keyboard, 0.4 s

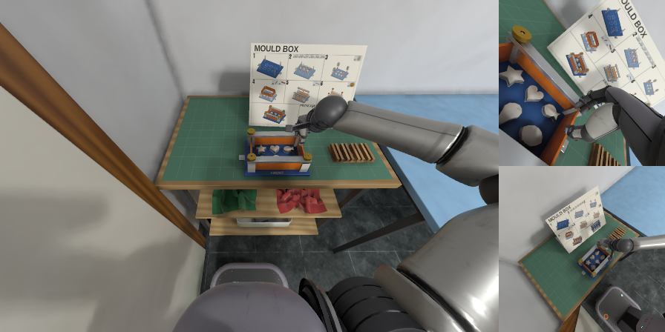R 173 410 416, 0 100 0, 3 0 100, 32, tips 13 15 105, 20 60 105, 4 59 104, -8 34 55. Base. Head 0 54. Camera 1279, 0 81 58, 100 0 0

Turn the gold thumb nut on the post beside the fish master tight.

> d8 w30 z6 index 0 1 0 middle 1 4 1
